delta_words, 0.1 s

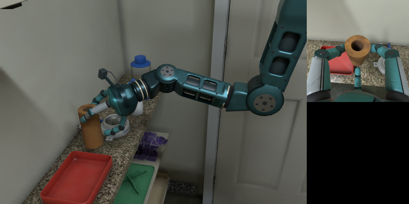R -195 449 702, -81 58 14, 43 40 81, 77, tips 0 -40 153, 33 19 153, -53 31 153. Base. Camera 608, -2 50 87, 100 5 0

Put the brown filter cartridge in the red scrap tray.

R left 14 down 2 near 50 ccw 6 close 15t500508499i489494497m500500500 B500500500
